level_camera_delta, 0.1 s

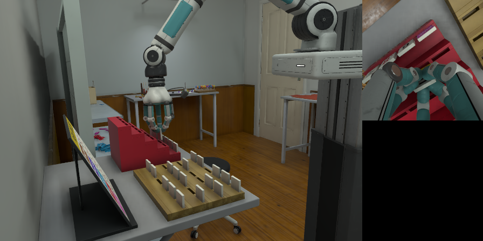R -84 233 935, 3 99 -10, -90 -2 -43, 13, tips 0 -13 145, 12 -6 145, 8 13 146, -8 13 146, -12 -6 145. Camera 324, -1 22 98, 100 3 0

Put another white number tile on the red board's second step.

R500503500500500500487t500501499i498502499m500497499r501496498l502502499
